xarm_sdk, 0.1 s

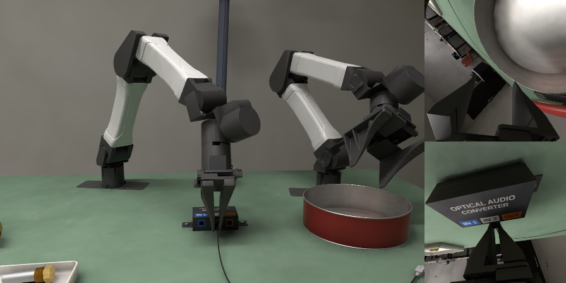R 355 39 822, 50 9 -86, -19 98 -1, 9. L 282 329 917, 81 -20 -55, -19 79 -57, 75. Camera 969 119 1094, -98 -14 -17, -14 99 -1
right.set_servo_cartesian([354.8, 39.2, 821.8, -179.3, 30.2, -168.7])
right.set_gripper_position(101)
left.set_servo_cartesian([282.0, 329.0, 917.4, -133.6, 37.5, -133.6])
left.set_gripper_position(850)

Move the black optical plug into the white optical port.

right.set_servo_cartesian([353.7, 38.6, 821.0, -179.2, 29.9, -168.6])
right.set_gripper_position(0)
